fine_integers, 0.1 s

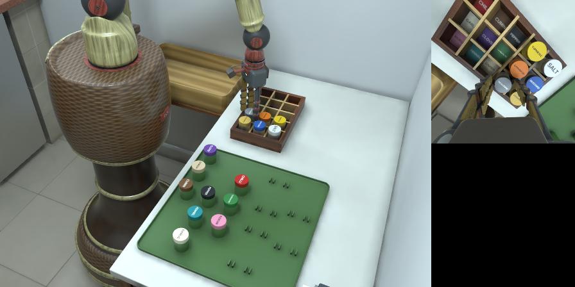R 464 134 811, 0 0 -100, 66 -75 0, 56. Camera 763 -1010 1702, -26 70 -66, 94 35 0
46432,13402,81070,29379,11082,6,5553

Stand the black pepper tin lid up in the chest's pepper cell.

46429,12619,83308,29380,11084,53,5550
